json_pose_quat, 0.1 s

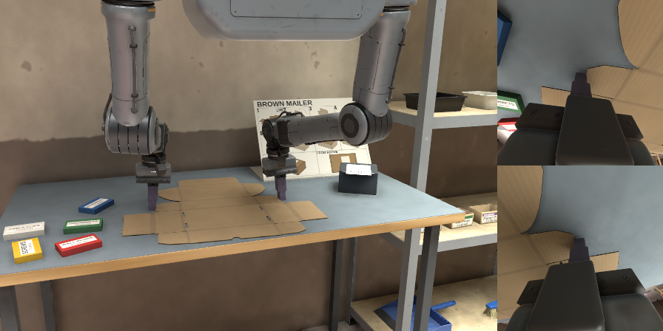R 446 -199 13, -2 -10 -100, -8 -99 10, 0. L 479 190 13, 0 8 -100, -8 -99 -8, 0. Base. Camera -779 305 467, 92 -30 -26, -31 -95 0
{"right": {"position": [0.446, -0.199, 0.013], "rotation": [0.049, 0.998, -0.040, -0.010], "gripper": 0.000}, "left": {"position": [0.479, 0.190, 0.013], "rotation": [0.042, -0.998, 0.039, 0.000], "gripper": 0.000}, "base": [0.000, 0.000, 0.000]}

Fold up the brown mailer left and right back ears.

{"right": {"position": [0.476, -0.193, 0.013], "rotation": [0.045, 0.999, -0.011, 0.001]}, "left": {"position": [0.485, 0.195, 0.013], "rotation": [0.042, -0.999, 0.009, 0.001]}}
